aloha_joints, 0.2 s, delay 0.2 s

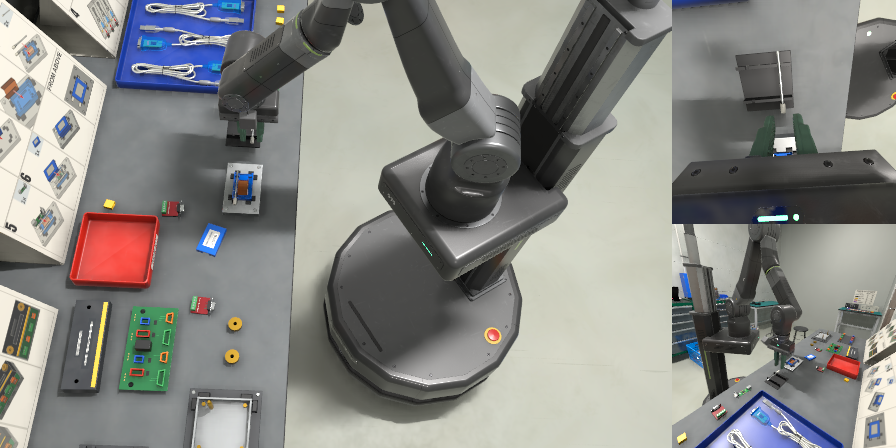R joints 38 41 100 0 39 -96, 359 -318 51, 0 0 -100, -85 53 0, 22. Torso joints 452. Base. Camera 691 395 1162, -30 -36 -88, -85 52 7
[0.667, 0.721, 1.748, 0.005, 0.674, -1.679, 0.20, 0.452, 0.000, 0.000, 0.000]

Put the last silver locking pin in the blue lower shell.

[0.682, 0.736, 1.746, 0.003, 0.662, -1.684, 0.20, 0.452, 0.000, 0.000, 0.000]
